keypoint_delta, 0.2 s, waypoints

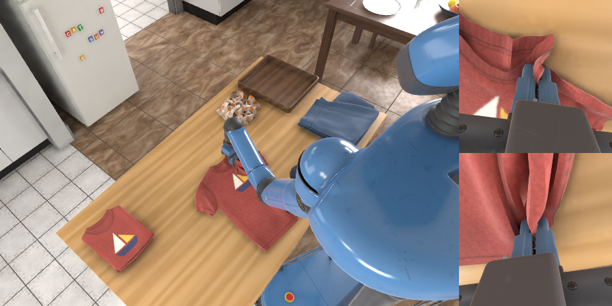R 214 1197 617, -4 100 -5, 72 6 70, 7. L -14 1198 849, -2 100 -2, 72 3 70, 8. Base. Camera 1213, -2 80 60, 100 2 0

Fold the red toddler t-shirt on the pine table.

R505497508483495481489501487 L501495504490500488490496488 B500500499
